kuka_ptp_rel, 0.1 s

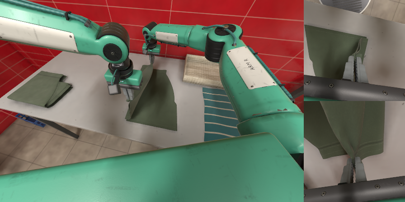R joints 96 12 -108 52 -83 75 -119, 799 -112 93, 15 -6 -99, 35 94 0, 6. L joints 122 24 -105 124 113 -73 73, 400 39 213, 0 -1 -100, 34 94 -1, 4. Torso joints 568. Base. Head -9 54. Camera 129 -9 548, 57 -9 -82, -15 -99 0

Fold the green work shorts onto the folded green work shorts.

R: PTP_REL {A1 -0.02, A2 -0.03, A3 0.00, A4 -0.07, A5 0.01, A6 0.01, A7 -0.03}
R: GRIP(4.2)
L: GRIP(0.0)
